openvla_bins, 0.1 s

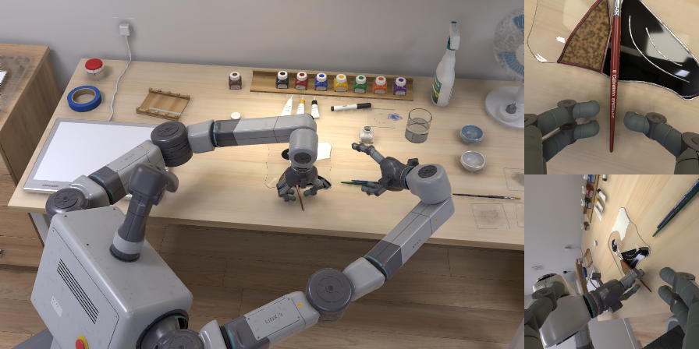R 271 -19 1707, -57 -17 80, 32 86 40, 109, tips 0 -64 146, 12 62 147, -12 62 147. L 109 63 1867, 0 57 82, 99 -12 9, 24, tips 0 21 130, 12 -20 130, -12 -20 130. Camera 1422, -2 -68 -73

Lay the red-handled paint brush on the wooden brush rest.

128 128 128 128 128 128 222 128 128 128 128 128 128 128 128 128 128 129 129 128 128 128 48 128 128 128 128 128 128 128 128 128
